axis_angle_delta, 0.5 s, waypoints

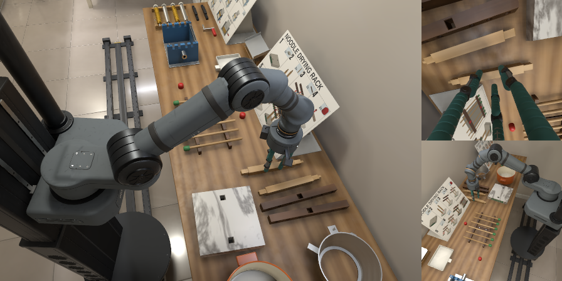R 615 189 48, 0 0 -100, -71 -70 0, 47. Base. Camera 384 -323 900, 1 58 -82, 100 4 3

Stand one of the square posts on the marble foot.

position: 0.2 -0.1 -3.1; rotation: -0.02 1.00 -0.04 0.1
base: 0.0 0.0 0.0
